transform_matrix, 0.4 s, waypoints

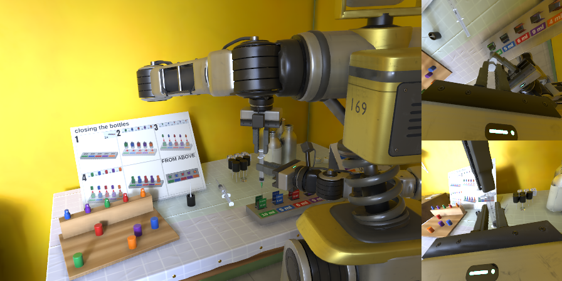R 327 132 914, 80 60 -2, 60 -80 0, 15. L 332 136 967, 0 0 -100, -47 -88 0, 16. Base. Camera -532 367 1293, 94 -9 -31, -11 -99 -4
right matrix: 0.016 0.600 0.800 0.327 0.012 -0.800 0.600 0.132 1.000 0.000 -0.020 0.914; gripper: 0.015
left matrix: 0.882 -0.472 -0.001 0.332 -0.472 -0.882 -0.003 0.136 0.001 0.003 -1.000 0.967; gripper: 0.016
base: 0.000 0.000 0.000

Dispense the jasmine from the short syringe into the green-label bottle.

right matrix: 0.001 0.596 0.803 0.327 0.006 -0.803 0.596 0.132 1.000 0.004 -0.005 0.917; gripper: 0.000
left matrix: 0.883 -0.469 0.006 0.331 -0.469 -0.883 -0.001 0.136 0.006 -0.002 -1.000 0.959; gripper: 0.008
